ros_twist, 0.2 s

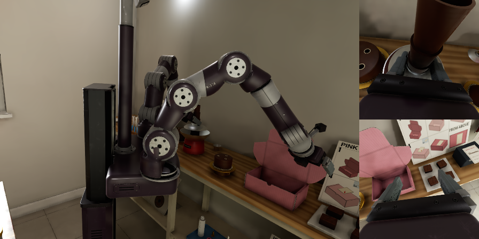R 615 -232 244, 76 26 -60, 33 -94 0, 94. L 392 520 206, 77 33 -55, 39 -92 0, 59. Base. Camera -36 -832 543, 22 95 -23, 98 -21 7

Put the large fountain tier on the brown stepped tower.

right_twist: {linear: {x: 0.000, y: 0.000, z: 0.000}, angular: {x: 0.00, y: 0.00, z: 0.00}}
right_gripper: {position: 0.094}
left_twist: {linear: {x: 0.000, y: 0.000, z: 0.000}, angular: {x: 0.00, y: 0.00, z: 0.00}}
left_gripper: {position: 0.092}
cmd_vel: {linear: {x: 0.000, y: 0.000}, angular: {z: 0.00}}
